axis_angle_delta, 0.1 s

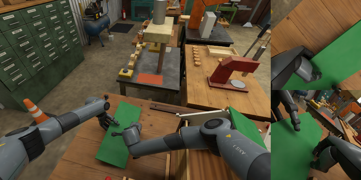R 536 12 29, 2 1 -100, 97 -26 2, 22, tips 16 27 124, 25 65 125, 6 66 125, -14 66 121. L 590 126 47, -20 -79 -58, -15 -56 82, 26, tips 17 -25 124, 25 -68 125, 6 -68 125, -14 -68 121. Base. Head 0 43. Camera 130 0 778, 73 0 -68, 0 -100 0

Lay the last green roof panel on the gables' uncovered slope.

right position: 0.0 0.0 -0.7; rotation: -0.26 0.97 0.03 0.9; gripper: 2.5; thumb: 0.0 0.0 0.0; index: 0.1 0.7 0.2; middle: 0.0 0.0 0.0; ring: 0.0 0.0 0.0
left position: 0.3 0.1 -0.2; rotation: -0.21 0.98 0.03 0.1; gripper: 2.6; thumb: 0.0 0.0 0.0; index: 0.0 0.0 0.0; middle: 0.0 0.0 0.0; ring: 0.0 0.0 0.0
